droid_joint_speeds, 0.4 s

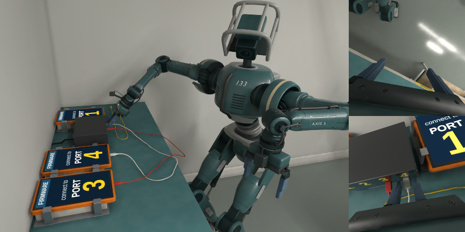R joints 104 79 -122 108 -131 48 68, 511 -451 56, 61 -19 -77, -32 -95 -2, 28. L joints -19 104 23 116 104 -87 31, 362 391 162, 0 0 -100, 0 100 0, 110. Torso joints 333. Base. Camera 974 749 666, -54 -73 -41, -81 58 4

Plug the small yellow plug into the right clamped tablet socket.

[0.08, 0.13, 0.05, 0.17, 0.03, 0.15, -0.05, 0.74, 0.01, -0.01, 0.00, 0.01, 0.00, -0.01, 0.00, 0.00, 0.000, 0.000, 0.000, 0.000]
